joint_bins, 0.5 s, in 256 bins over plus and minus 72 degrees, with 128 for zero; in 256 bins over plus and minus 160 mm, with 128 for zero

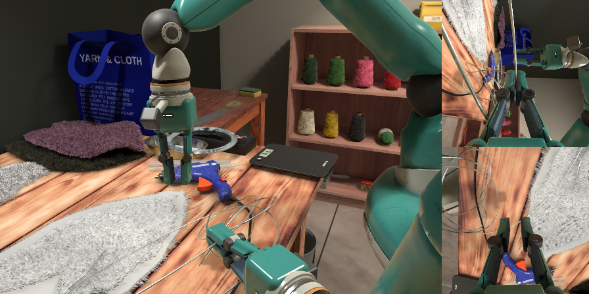R joints -11 41 84 -17 60 -58, 551 -121 169, -2 9 -100, 98 -21 -4, 16. L joints 17 50 128 -76 -72 -99, 489 52 159, 50 -87 0, 0 0 100, 0. Torso joints 523. Camera 504 452 446, -5 -93 -37, -100 6 -2

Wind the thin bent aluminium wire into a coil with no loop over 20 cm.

127 121 137 137 128 219 44 128 128 128 128 128 128 0 128
